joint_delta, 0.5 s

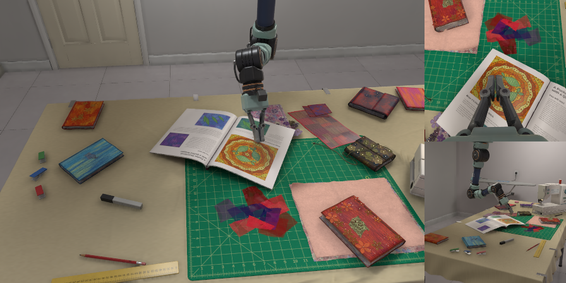R joints 21 -20 133 17 -80 154, 329 -54 108, 59 8 -80, 12 -99 -1, 1. Torso joints 262. Camera 1079 -250 750, -76 5 -65, 8 100 -1

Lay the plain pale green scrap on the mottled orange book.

R734507496518483461499
